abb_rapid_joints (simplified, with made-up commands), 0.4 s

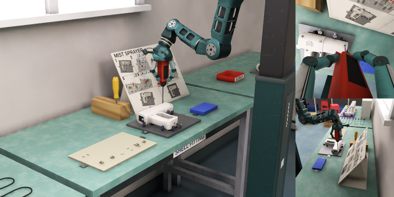R joints 17 5 106 39 -101 109, 416 -35 186, 0 -2 -100, -42 -91 2, 38, tips 0 -22 150, 26 15 152, -25 15 151. Torso joints 820. Base. Camera -481 1586 674, 49 -82 -30, -86 -52 0
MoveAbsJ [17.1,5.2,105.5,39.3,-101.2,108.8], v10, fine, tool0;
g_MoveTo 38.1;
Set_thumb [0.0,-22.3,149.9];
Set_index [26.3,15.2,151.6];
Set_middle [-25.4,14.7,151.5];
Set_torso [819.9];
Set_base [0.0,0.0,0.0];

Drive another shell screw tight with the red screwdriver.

MoveAbsJ [17.0,4.8,104.0,38.9,-99.8,107.7], v20, fine, tool0;
g_MoveTo 23.2;
Set_thumb [0.0,1.9,136.5];
Set_index [-10.8,-5.9,128.2];
Set_middle [11.6,-6.3,127.5];
Set_base [-0.1,0.0,0.0];
